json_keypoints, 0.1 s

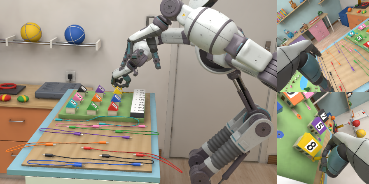R 598 -222 80, -4 -47 -88, 100 -8 -1, 0, tips 24 47 134, 27 69 135, 9 55 93. L 429 499 387, 0 0 -100, -100 0 0, 83, tips 21 14 152, 22 -125 154, 8 -55 93. Base. Camera 307 1909 688, 8 -96 -28, -99 -10 5
{"right": {"points": [603.5, -165.9, 186.4, 588.2, -221.1, 80.5, 608.1, -222.7, 80.3], "thumb": [23.9, 46.7, 133.6], "index": [27.3, 68.6, 135.5], "middle": [8.6, 54.7, 93.0]}, "left": {"points": [428.3, 499.1, 506.5, 376.9, 499.0, 386.4, 480.3, 498.9, 386.6], "thumb": [21.4, 13.7, 151.9], "index": [22.0, -125.5, 154.1], "middle": [8.1, -54.7, 92.8]}, "base": [0.0, 0.0, 0.000]}

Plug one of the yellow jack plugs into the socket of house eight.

{"right": {"points": [603.4, -166.0, 184.8, 588.1, -221.2, 78.9, 608.1, -222.8, 78.7], "thumb": [23.9, 50.7, 133.6], "index": [27.1, 65.3, 135.4], "middle": [8.6, 54.8, 93.0]}, "left": {"points": [428.0, 499.1, 506.5, 376.7, 499.0, 386.4, 479.9, 499.0, 386.6], "thumb": [21.4, 13.5, 151.9], "index": [21.8, -129.6, 152.5], "middle": [8.1, -54.7, 92.7]}}
